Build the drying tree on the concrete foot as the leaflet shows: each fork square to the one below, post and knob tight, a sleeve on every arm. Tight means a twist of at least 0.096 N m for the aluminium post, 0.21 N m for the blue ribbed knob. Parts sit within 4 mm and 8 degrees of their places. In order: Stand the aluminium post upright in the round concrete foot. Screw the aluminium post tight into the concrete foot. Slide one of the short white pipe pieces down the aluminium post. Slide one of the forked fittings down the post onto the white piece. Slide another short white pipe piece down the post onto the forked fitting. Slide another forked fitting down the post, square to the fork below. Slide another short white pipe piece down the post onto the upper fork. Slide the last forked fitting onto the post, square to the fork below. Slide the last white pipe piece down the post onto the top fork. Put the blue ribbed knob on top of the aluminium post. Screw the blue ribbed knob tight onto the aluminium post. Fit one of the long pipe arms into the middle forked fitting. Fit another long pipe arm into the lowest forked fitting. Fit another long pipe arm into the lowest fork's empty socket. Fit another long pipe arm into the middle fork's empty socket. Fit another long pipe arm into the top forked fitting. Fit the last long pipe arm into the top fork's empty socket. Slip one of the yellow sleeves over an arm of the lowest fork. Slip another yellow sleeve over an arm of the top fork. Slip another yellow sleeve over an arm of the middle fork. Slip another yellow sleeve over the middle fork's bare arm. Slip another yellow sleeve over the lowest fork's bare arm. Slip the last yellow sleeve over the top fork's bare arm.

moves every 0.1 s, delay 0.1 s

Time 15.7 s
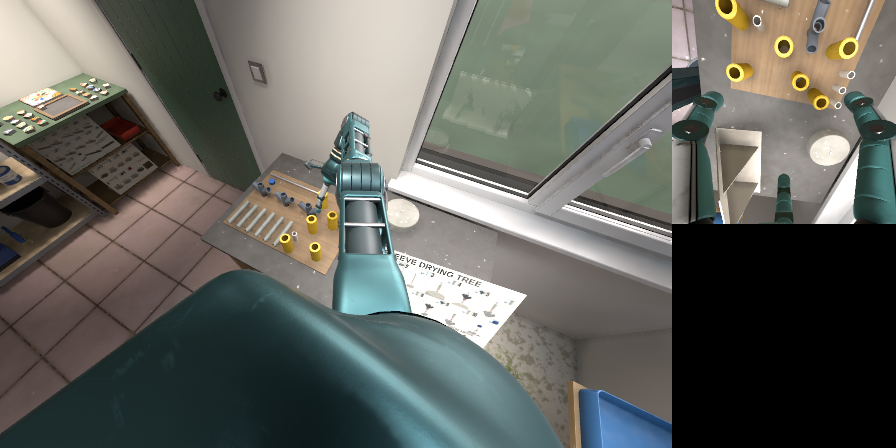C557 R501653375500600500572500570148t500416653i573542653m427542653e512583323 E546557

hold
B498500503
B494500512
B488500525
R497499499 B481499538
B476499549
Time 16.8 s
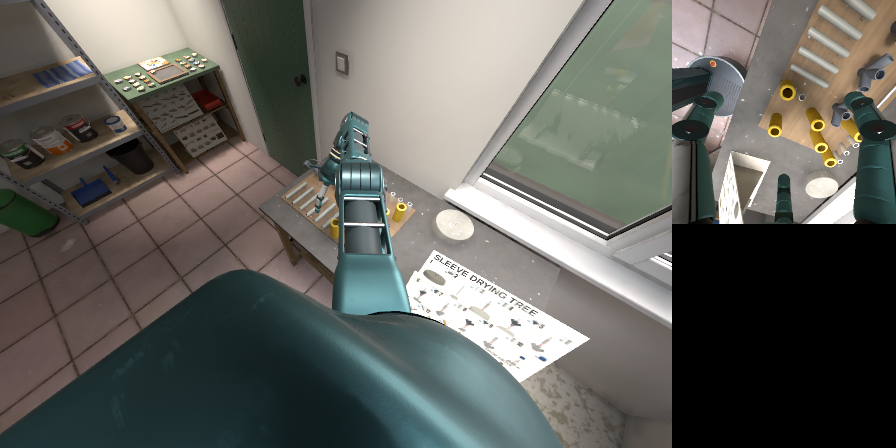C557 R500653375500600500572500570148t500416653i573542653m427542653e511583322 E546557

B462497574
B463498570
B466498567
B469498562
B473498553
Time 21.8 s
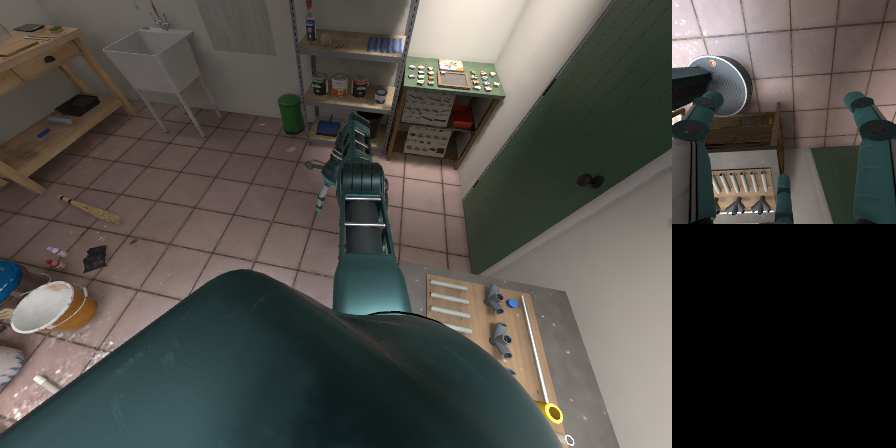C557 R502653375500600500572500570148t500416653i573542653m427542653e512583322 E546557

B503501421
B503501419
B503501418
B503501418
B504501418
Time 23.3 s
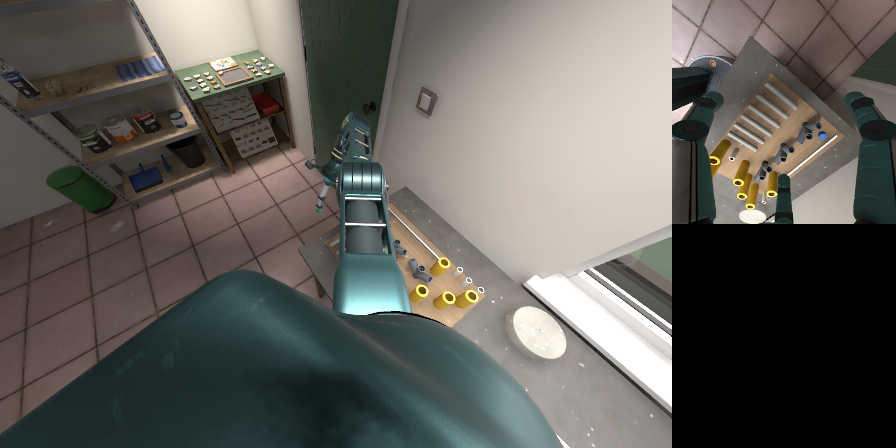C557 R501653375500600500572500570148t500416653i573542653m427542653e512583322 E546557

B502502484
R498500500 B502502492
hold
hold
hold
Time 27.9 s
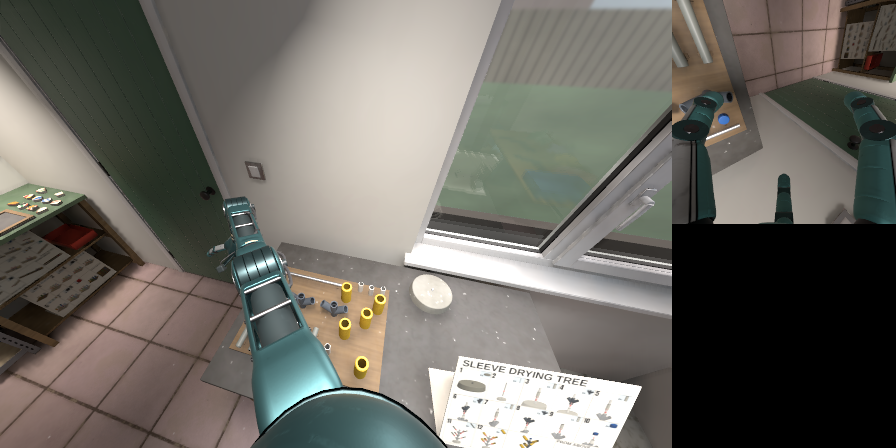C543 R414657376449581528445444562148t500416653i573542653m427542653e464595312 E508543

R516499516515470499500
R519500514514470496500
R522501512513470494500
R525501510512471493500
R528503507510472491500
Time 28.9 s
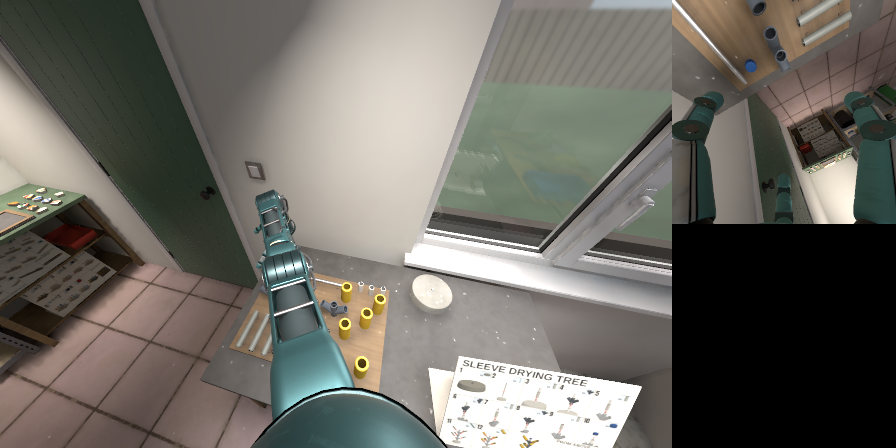C543 R443660386455589502417459461148t500416653i573542653m427542653e476599315 E508543

R528502503504483489500
R524501503502486490500
R521501503501489492500
R517501503501491493500
R513501502501494495500
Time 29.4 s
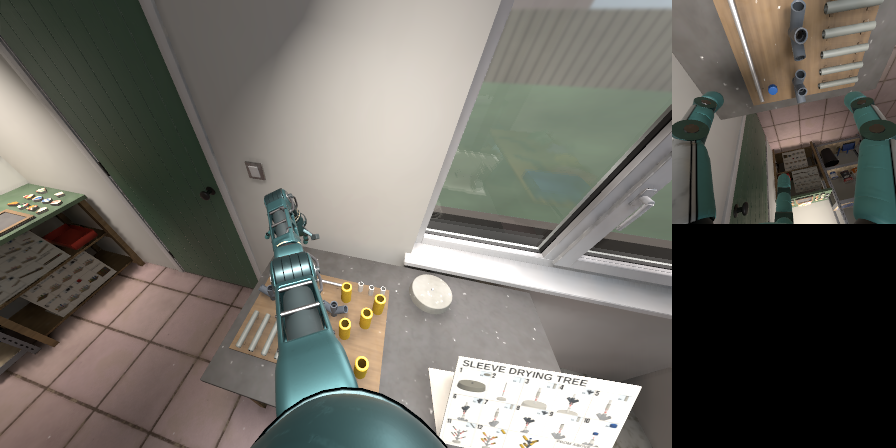C543 R456661387472596497425475439148t500416653i573542653m427542653e479601315 E508543

R507500501501496497500
R503500500
hold
hold
R509496506503484494500t500502500i499499500m501499500
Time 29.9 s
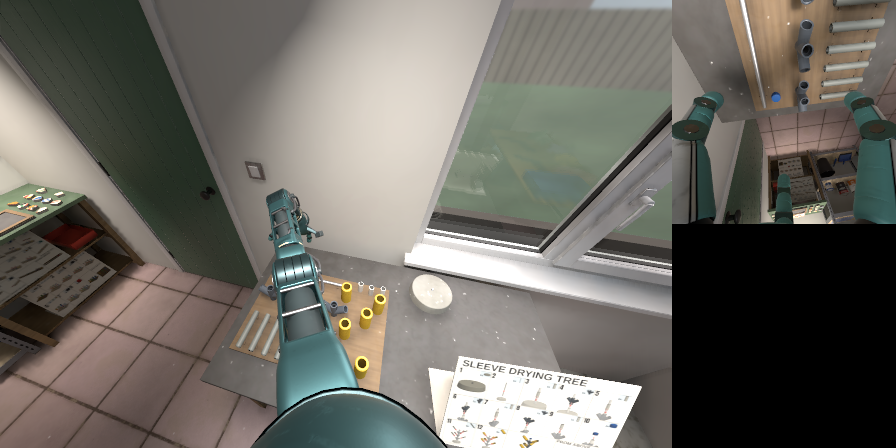C543 R458661388474597496426478436148t500416653i573542653m427542653e479602315 E508543

R519492513505468489500t500507500i494496500m506497500
R521492515506466487500t500512500i490494500m510494500
R519494514506470488500t500511500i490494500m510494500
R514497511505478490500t500508500i491495500m509495500
R508497508504486494500t500505500i491495500m509495500
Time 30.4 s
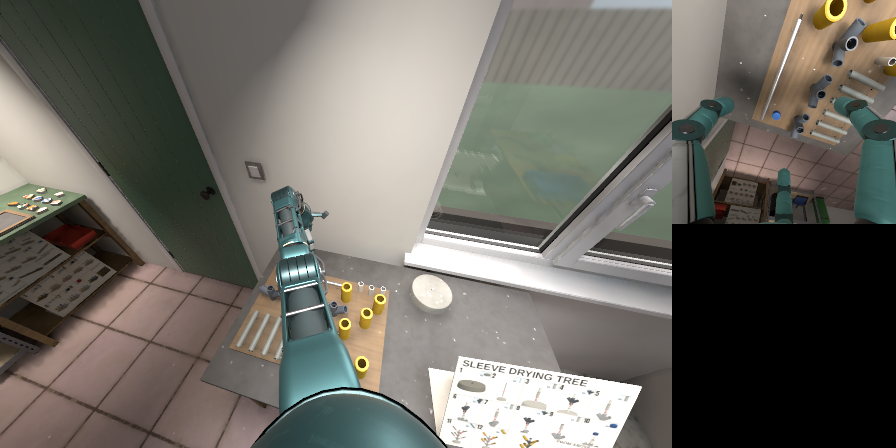C543 R468658395498600498468497405123t500430653i560535653m440535653e481603315 E508543

R503499504502493497500t500504500i491495500m509495500
Rt500506500i491495500m509495500
Rt500507500i491495500m509495500
Rt500508500i490494500m510494500
Rt500508500i490494500m510494500
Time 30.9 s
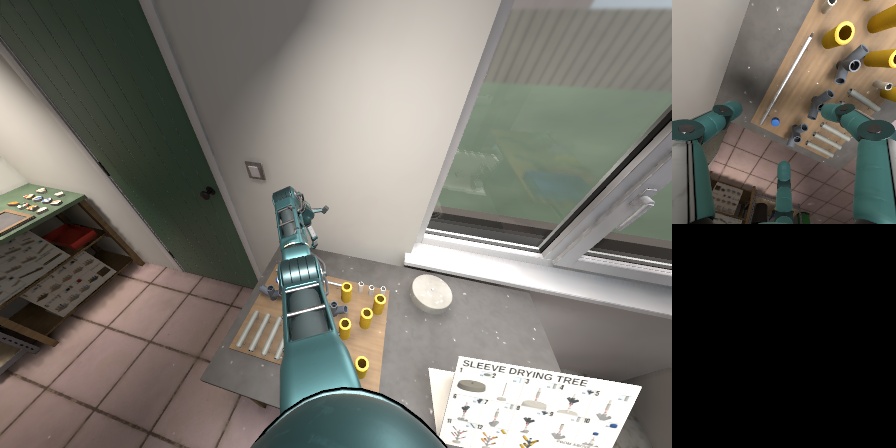C543 R469657396500600500474500403095t500440653i546527653m454527653e482604315 E508543

R500501499t500508499i490494496m510494496
R500504499t500508500i490494491m510494491e500506499
R500508500t500508500i490494487m510494487e500510500
R500513500t500511496i490494488m510494488e500514500
R500517501t500512491i490494492m510494492e500517500
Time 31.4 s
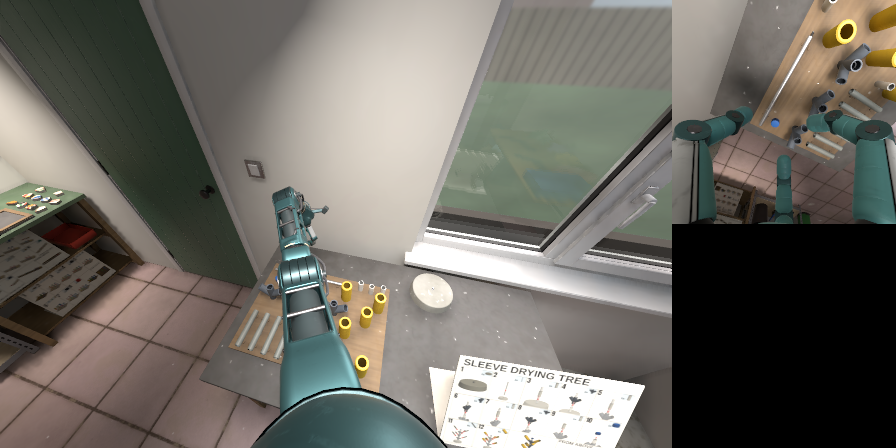C543 R469657396500600500474500403059t500454652i529517640m471517640e482604315 E508543

R500521500t500511489i497498497m503498497e500521500
R500524500t500512488i497498499m502499499e500523499
R500528500t500510493i498499500m503499500e500523499
R500527500t500508496e500523499
R500523500t500500502i498499499m502499499e500523499
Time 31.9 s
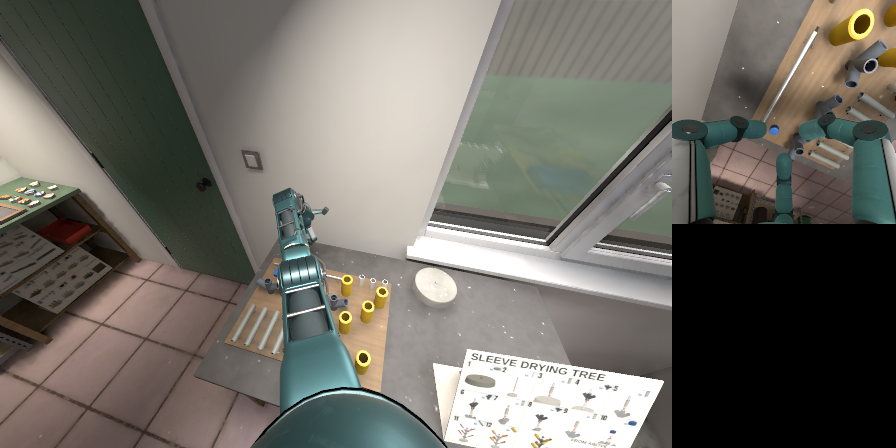C543 R469659396500600500474500403037t500472637i523513637m477513637e482604315 E508543

R500522500t500498501i493496496m507496496e500523499
R500522500t500503498i488493493m512493493e500523500
R500522500t500501498i501501501m499501501e500522500
R500521500t500503499i504502503m496502503e500522500
R500521500i507504504m493504504e500522499
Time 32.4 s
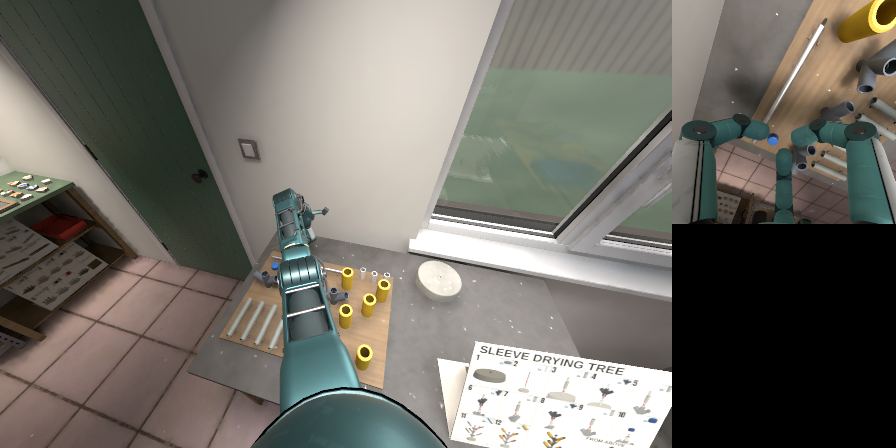C543 R469659396500600500474500403030t500473637i519511635m481511635e482604315 E508543

R500522500e500522499
R500522500e500522499
R500521500e500522500
R500521500e500522500
R500522500e500523499
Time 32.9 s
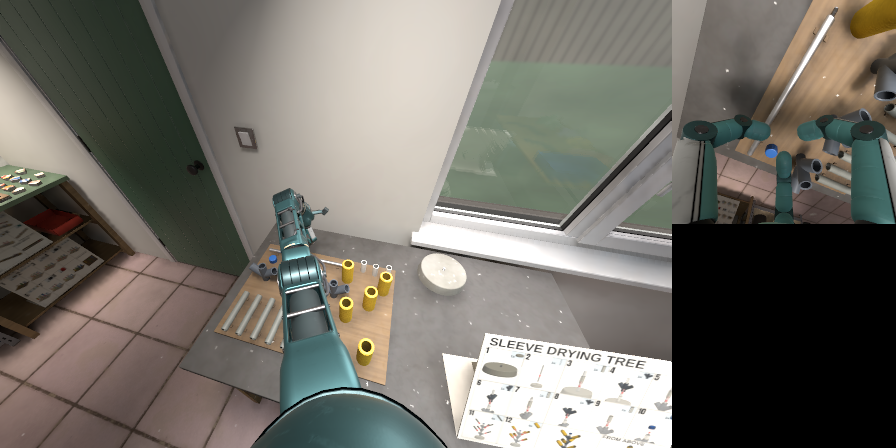C543 R469659396500600500474500403034t500474637i522513636m478513636e482604315 E508543

R500523500e500523499
R500522500e500523500
R500522500e500522500
R500522500e500522500
R500522500e500522499
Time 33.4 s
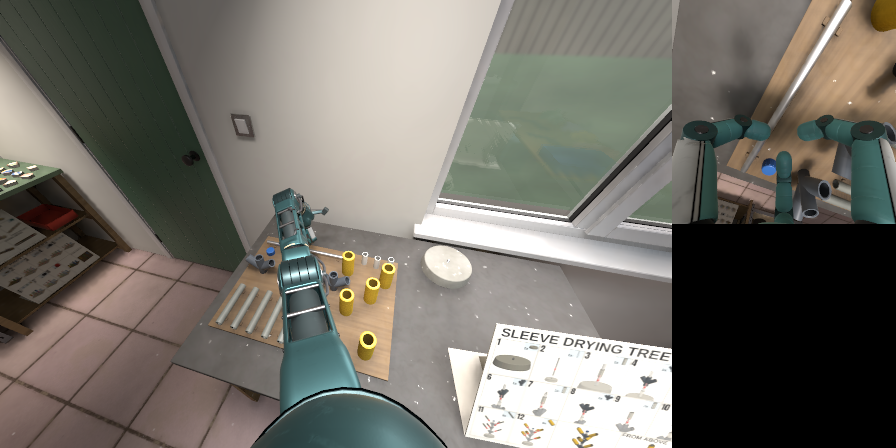C543 R469659396500600500474500403034t500474637i522513636m478513636e482604315 E508543

R500520500e500522499
R500516500e500522500
R500511500e500517500
R500506500
hold
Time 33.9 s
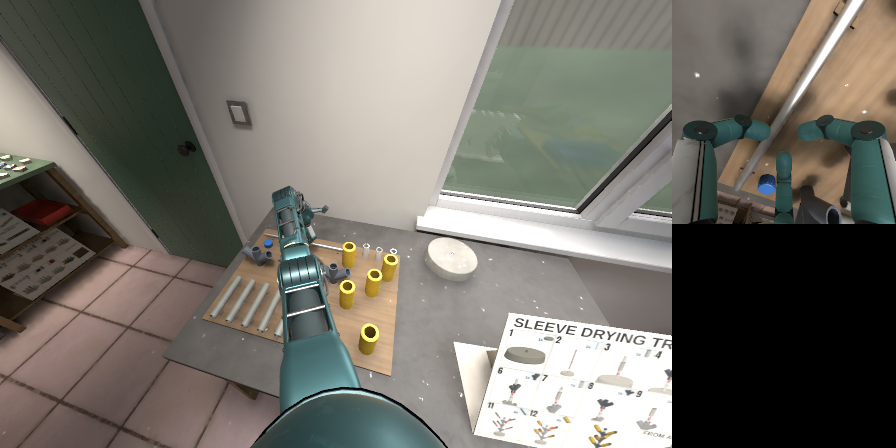C543 R469657395500600500474500403034t500474637i522513636m478513636e482604315 E508543

hold
hold
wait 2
R500501500
hold
hold
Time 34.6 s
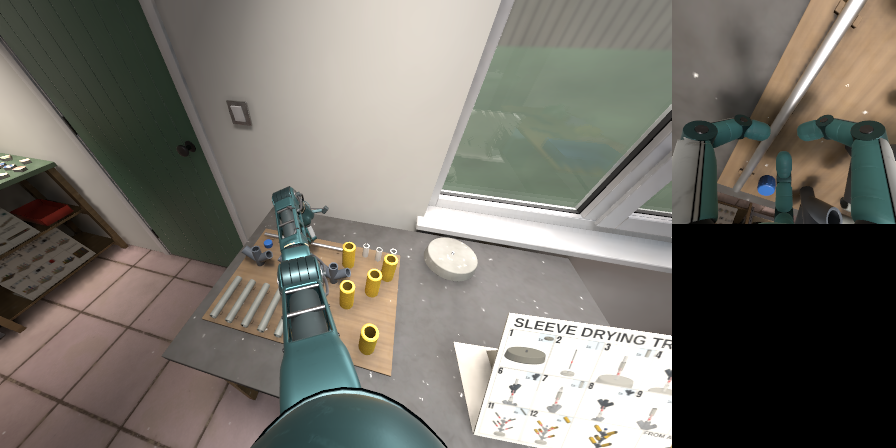C543 R469657395500600500474500403034t500474637i522513636m478513636e482604315 E508543

hold
R501505500
R501510500
R501516500
R501520500
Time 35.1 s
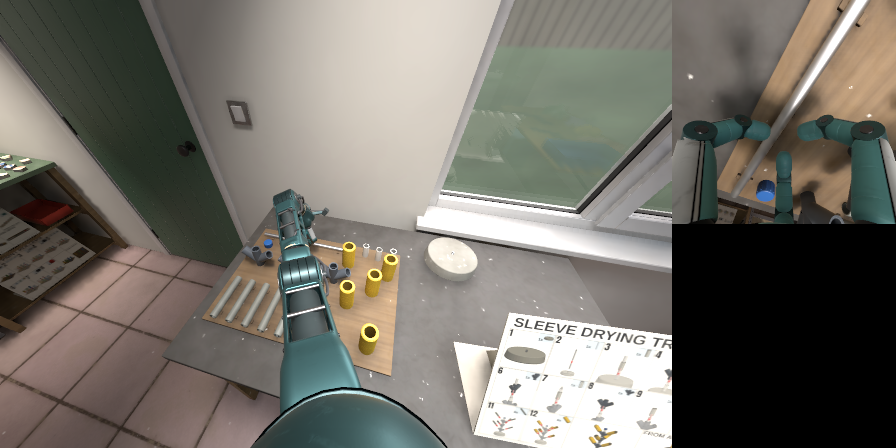C543 R470661396500600500474500403034t500474637i522513636m478513636e482604315 E508543

R501518500501501500500
R500512500
R499506500
hold
hold
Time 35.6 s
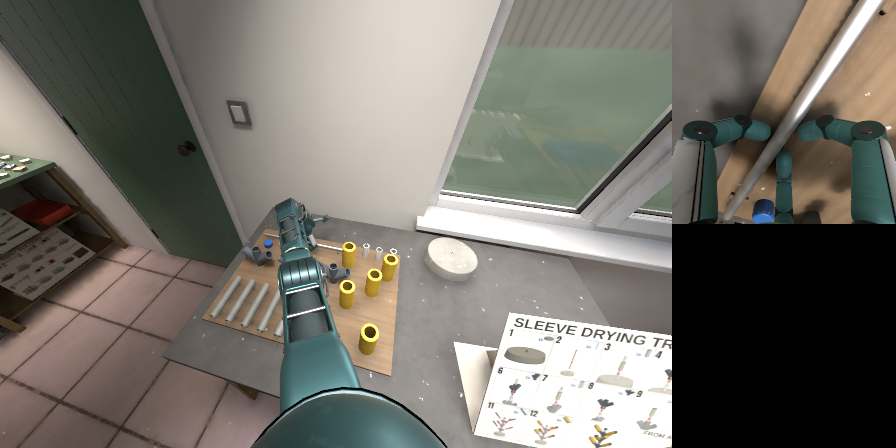C543 R470667396500600500473500404034t500474637i522513636m478513636e482605315 E508543

hold
Rt500506500i496498500m504498500
hold
Rt500505500i496498500m504498500
Rt500499500i496498500m504498500
Ri496498500m504497500
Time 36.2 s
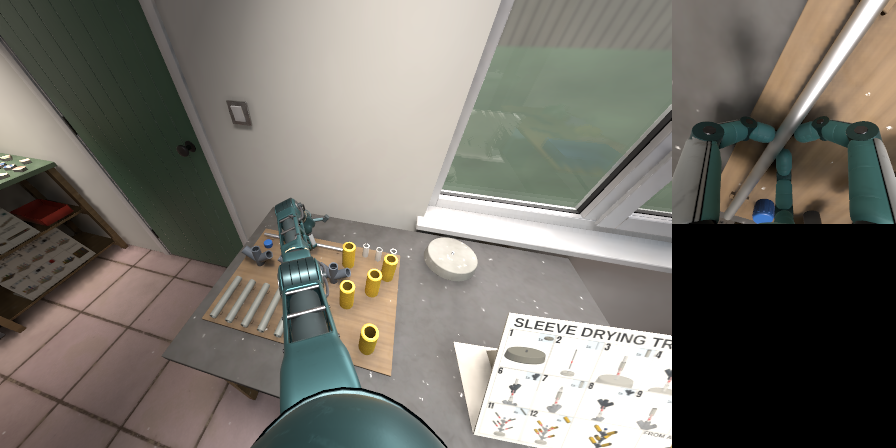C543 R470667396500600500473500404025t500479637i518510637m482510637e482605315 E508543

R501501500i496497500m505497500
R501502500i496497500m505497500
Ri501500500m505497500
R500502501i501501500m505497500
Rm505497499
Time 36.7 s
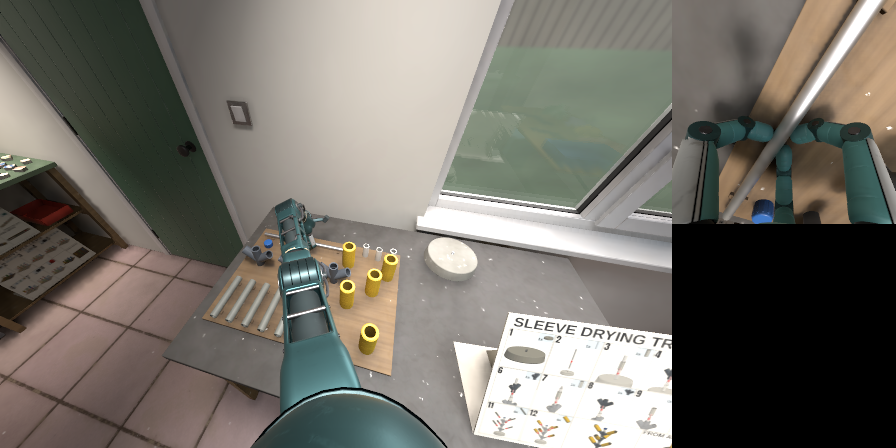C543 R469668396500600501473501404020t500478637i515509637m487507637e482605315 E508543

Rm505497500
Rm505497499
Rm506497499
hold
Rm506497499
Rm506496499
R503502501
Rt500505498i496498498m505497496
Rt500510495i490494493m511494490
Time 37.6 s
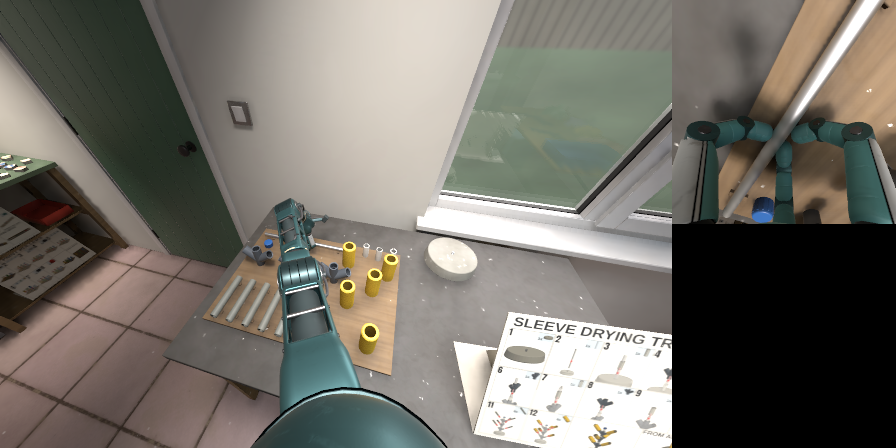C543 R469667396500600501473501404018t500477637i516509637m490506639e482605315 E508543

Rt500513492i486492489m516491485
Rt500513492i488493491m517490486
Rm516491487
hold
R503498502
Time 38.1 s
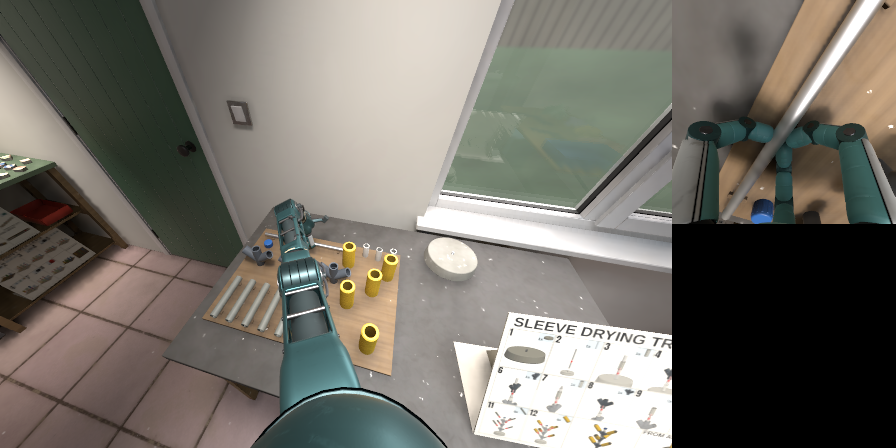C543 R469668395500600500474501404011t500479636i510506634m492505636e482605315 E508543

R503494502
R504486503500501501500
R504477503501502503500
R506469507503505509500
R512465511506509516500
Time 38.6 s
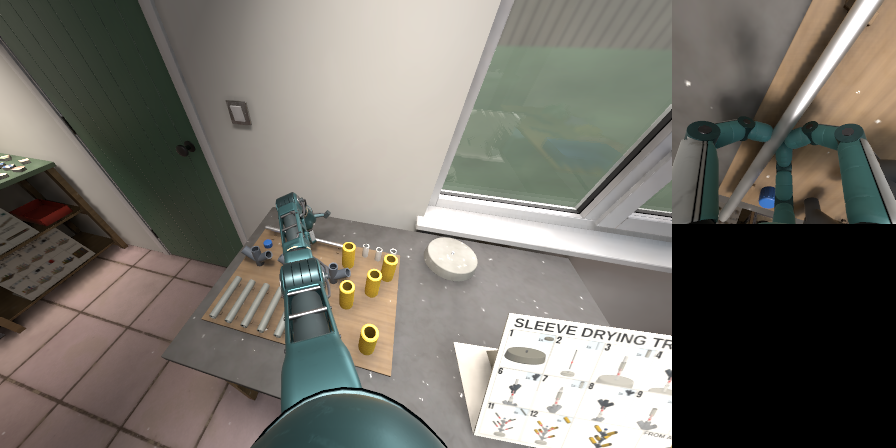C543 R471659397494600503470501405010t500478637i509505633m494504635e484606315 E508543

R521461516509513523500
R529459518511517528500
R536457518513520531500
R540458514513521531500
R542461511511523531500
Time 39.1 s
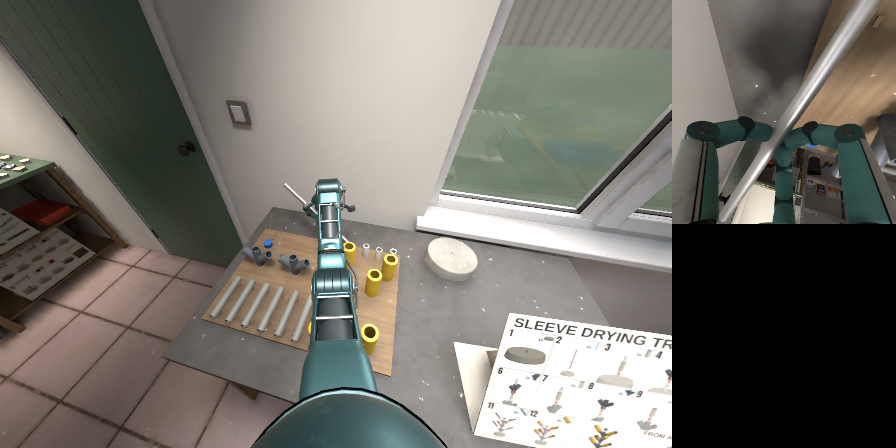C543 R486636407451581533440497420010t500477637i509505633m494503635e503613312 E508543

R543468509509525530500
R545475507506526530500
R546481505503525530500
R546484504501525530500
R546487501498524531500
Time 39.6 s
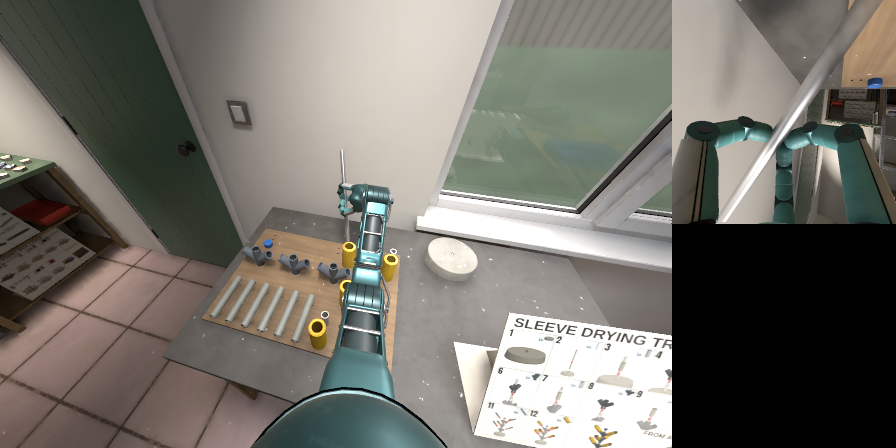C543 R510621412440543568420461454010t500477637i508505633m494503635e517619307 E508543

R547488499497523533500
R547488496496522534500
R547488494496520535500
R547488492498519535500
R537491493499514528500
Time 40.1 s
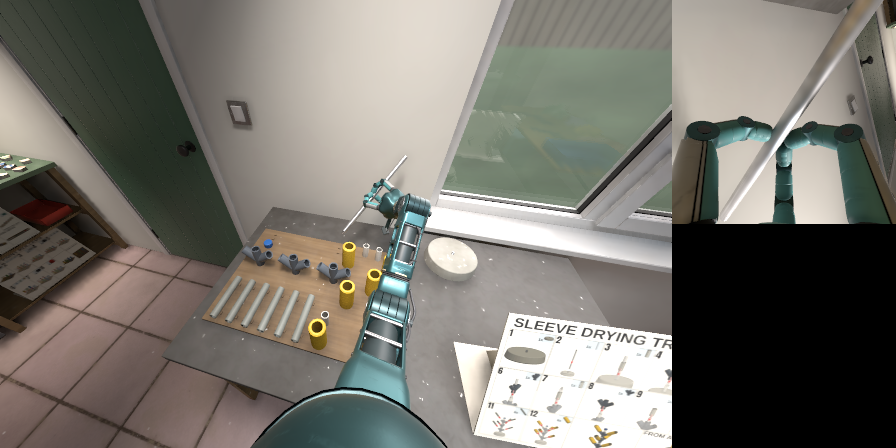C543 R537614410455512588450415486010t500477637i508505633m494503635e530620302 E508543

R517495496499506513500
hold
hold
R499499500500500500500
hold
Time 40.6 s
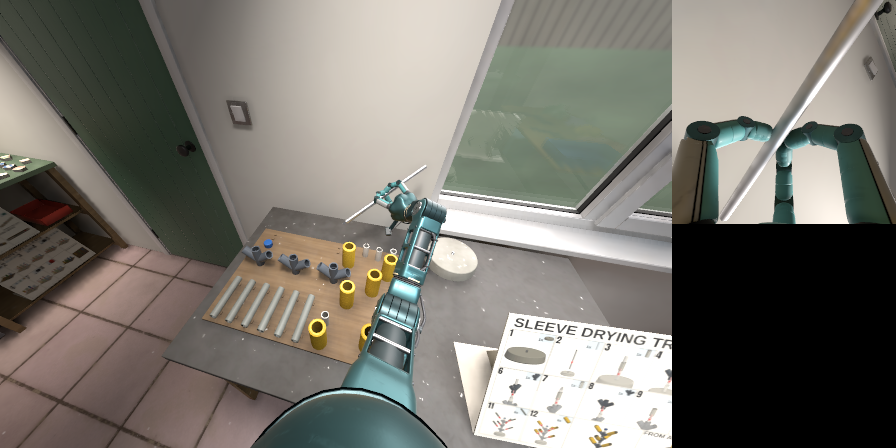C543 R542613409458507591460409489009t500477637i508505633m494503635e532620301 E508543

hold
hold
R519496496501508515500
R539491491501517530500
R548490488502520535500
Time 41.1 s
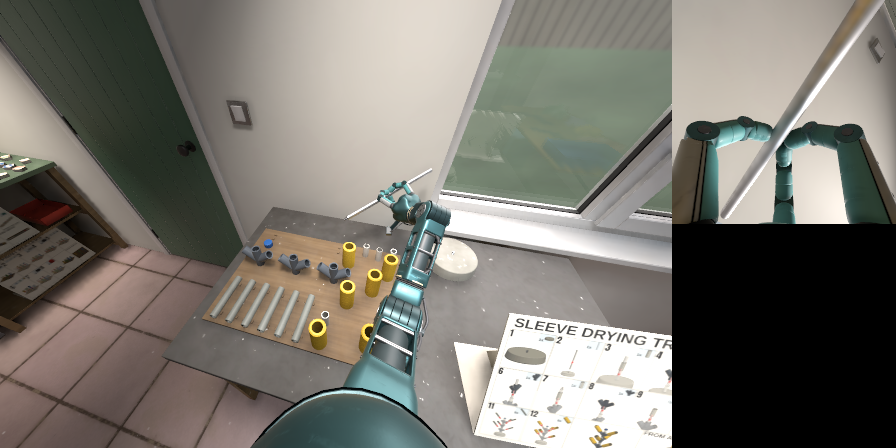C543 R550611407470498595480402492009t500477637i508505633m494503635e535621298 E508543

R546490489503519535500
R543492489504519535500
R541492488506519535500
R540492487507519535500
R540493485508518536500
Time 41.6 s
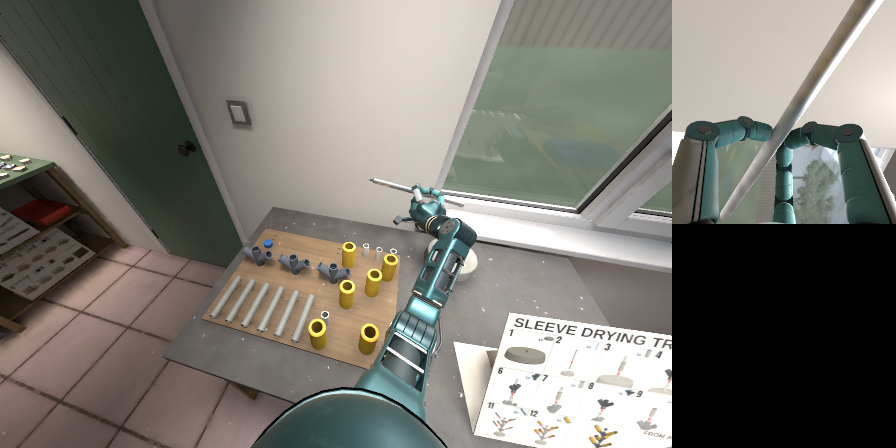C543 R576606401513483598541411479009t500477637i508505633m494503635e539625291 E508543

R538494482509517535500
R538496479510517535500
R538498476511516535500
R538500473512515535500
R536504471513514534500
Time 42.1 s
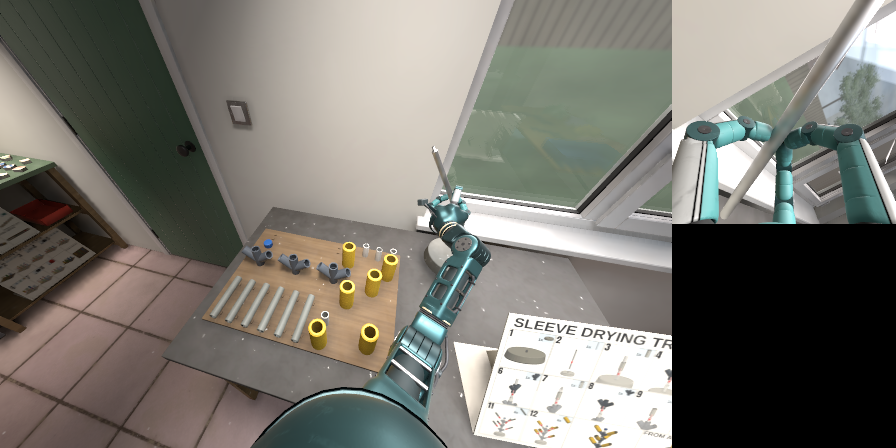C543 R598604388553489584575460447009t500477637i508505633m494503635e541630285 E508543

R532507472513513531500
R525511477510509523500
R515513484507506515500
R508512492504503508500
R502508498501501503500
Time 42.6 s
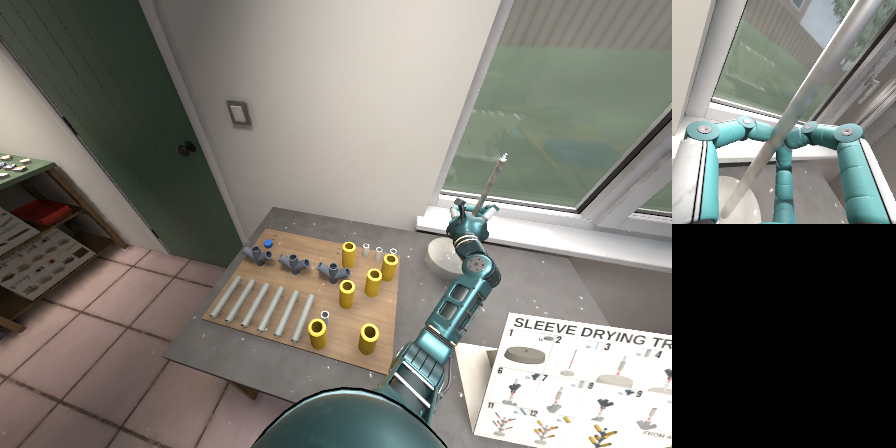C543 R610610377568500574574500432009t500477637i508505633m494503635e541634279 E508543

R500504499
R499501500
hold
hold
hold
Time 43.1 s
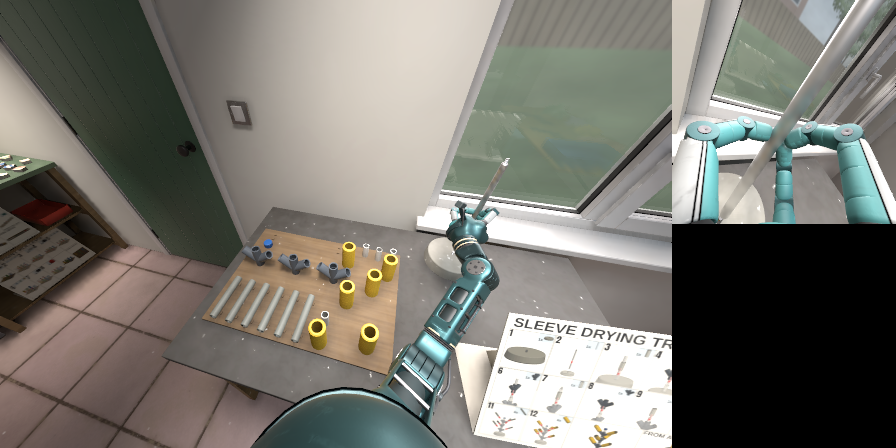C543 R610612377568500573573500432009t500477637i508505633m494503635e540634279 E508543

R499500500
R498501500
R497503500500501499500
R497504499
R498504499
R499504500
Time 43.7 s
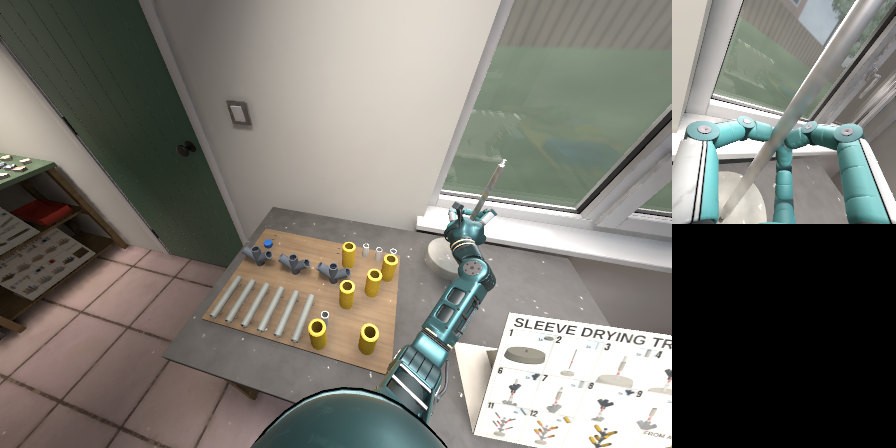C543 R609613377569499573573500431009t500477637i508505633m494503635e539635278 E508543

R500505500
R500504500
R500503500499500500500
R499503500
R499502500
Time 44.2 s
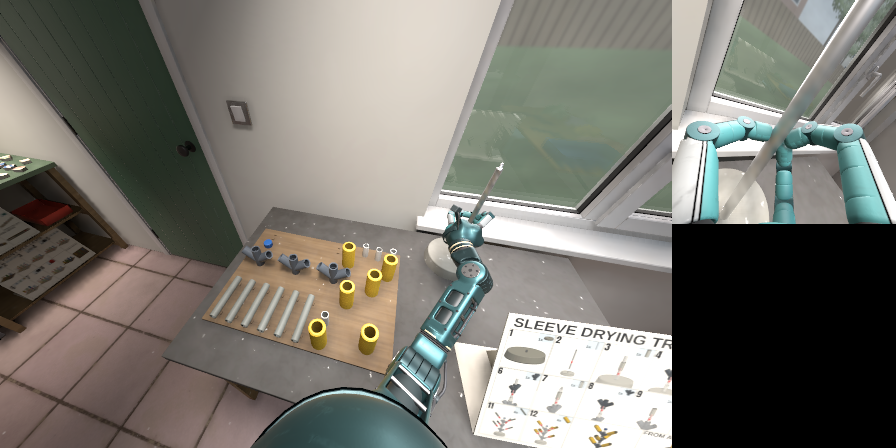C543 R609615377569500573573499431009t500477637i508505633m494503635e539635278 E508543

R500502499
R500502500
R500503500
R500504500
R500505500
R500500500
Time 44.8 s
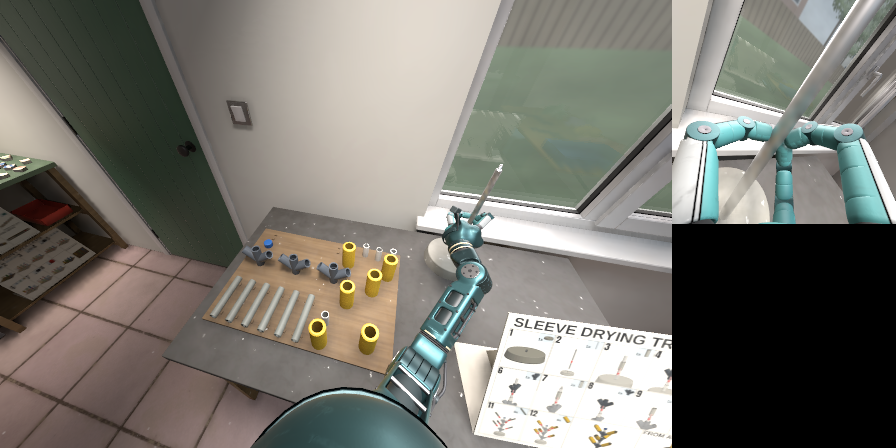C543 R609616378569500573573499431009t500477637i508505633m494503635e539635278 E508543

hold
hold
hold
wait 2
Rt500513493i493496493m511494490
Rt500501503i504502505m499500504
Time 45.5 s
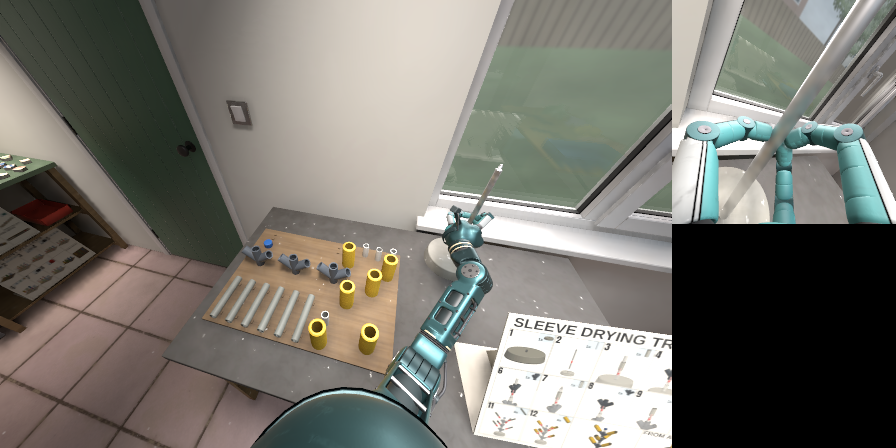C543 R609616377569500573573499431009t500477637i508505633m494503635e539635278 E508543

Rt500468514i529517520m472516519
Rt500433507i566538516m437536516
Rt500429497i572541501m419547497
Rt500453488i551530488m440535485
Rt500479490i529517485m467519483
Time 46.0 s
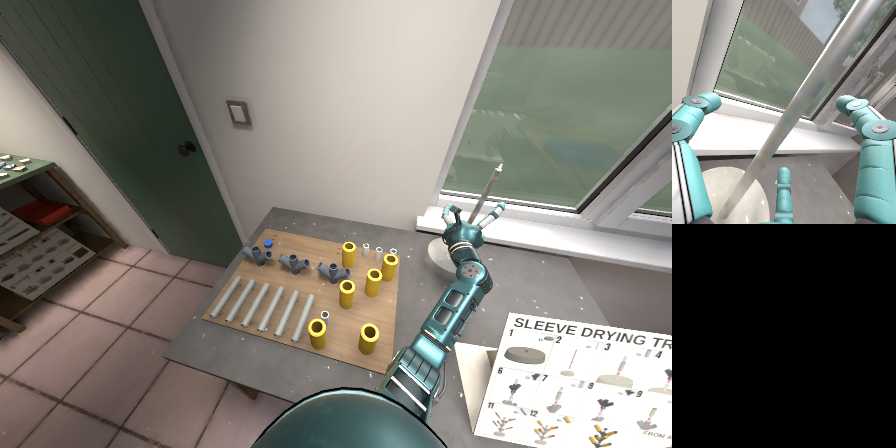C543 R609616377569500573573499431148t500402643i580546647m417548646e539635278 E508543

Rt500492494i515508490
Rt500496496
Rt500496498
R501501499
R503503496501501500500
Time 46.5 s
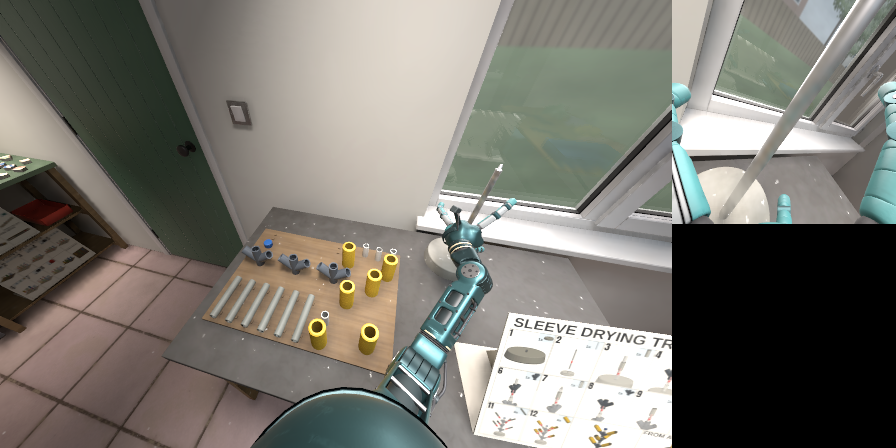C543 R609616377569500573573499431148t500392636i594554637m405555637e539635278 E508543

R506506491501503501500
R510509486500504501500
R514511483500505500500
R516513482501505500500
R515515481500506500500
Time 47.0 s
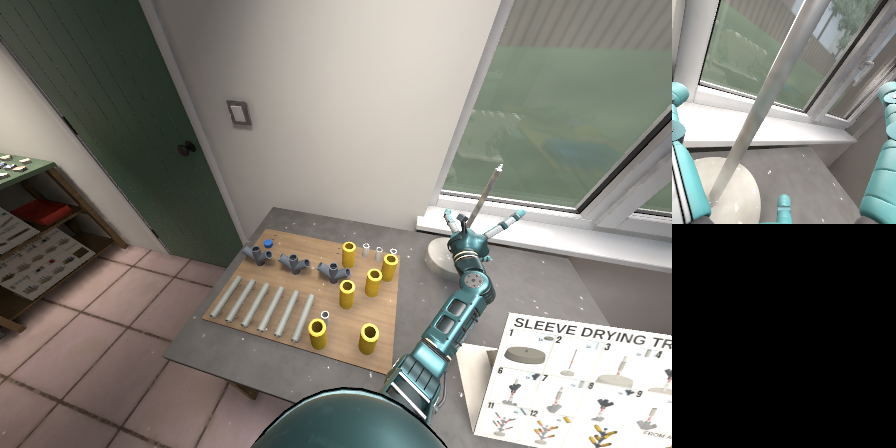C543 R616621370574500567567501426148t500391636i594554637m405555637e538638274 E508543

R512516482500507500500
R508518483500508500500
R504520486500509500500
R501519489500509500500
R499514493500506500500
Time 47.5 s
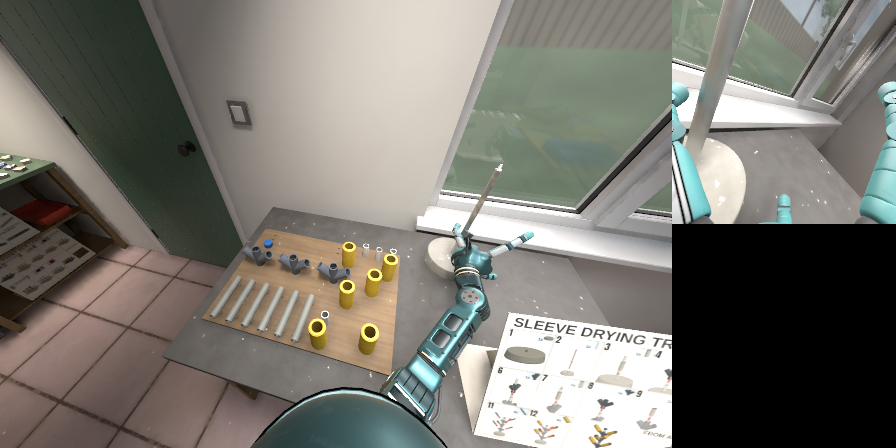C543 R620631361583500556556501417148t500391636i594554637m405555637e534642270 E508543

R499508496500504500500
R500503498
hold
hold
R507501498
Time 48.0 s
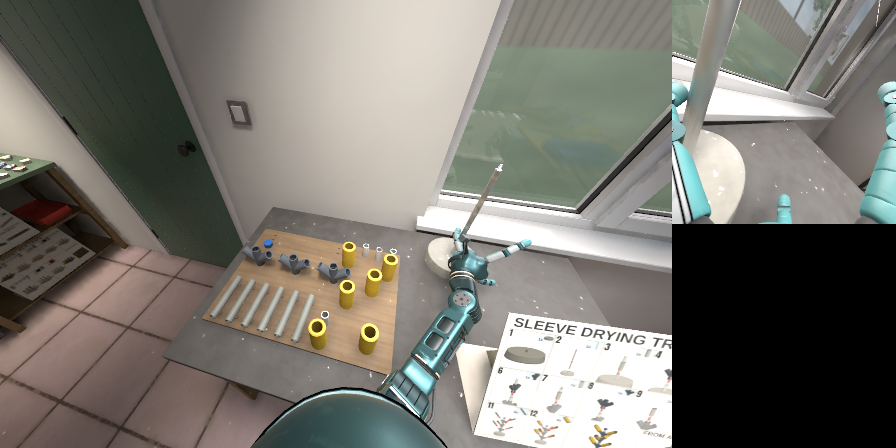C543 R620633359585500553553501415148t500391636i594554637m405555637e532642269 E508543

R513502497499500499500
R515501505t500501500
R515500514
R511499519t500505503
R509499520500501500500t500506504
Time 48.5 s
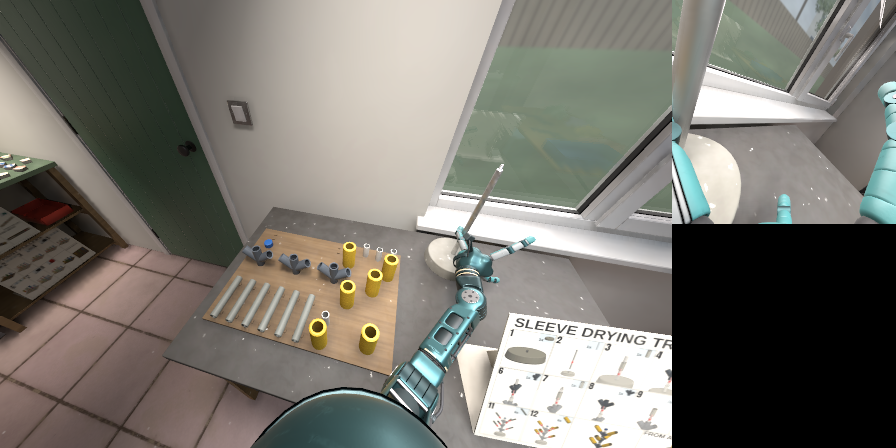C543 R625634364584500554554499416148t500389633i594554637m405555637e538638273 E508543

R508500521
R507500522t500505504
R507499522
R507499520
R501500511
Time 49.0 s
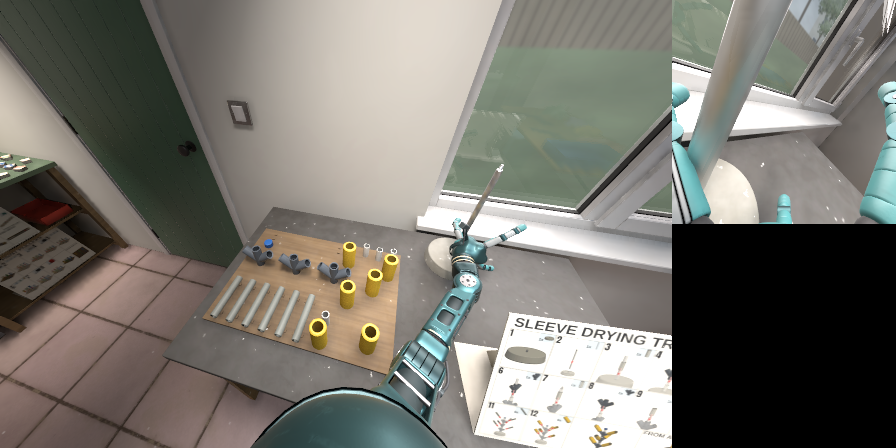C543 R626634376584500554554499416148t500393636i594554637m405555637e542631282 E508543

R496500499
R494499482
R493499468
R490499463t500498499
R489499465t500497498
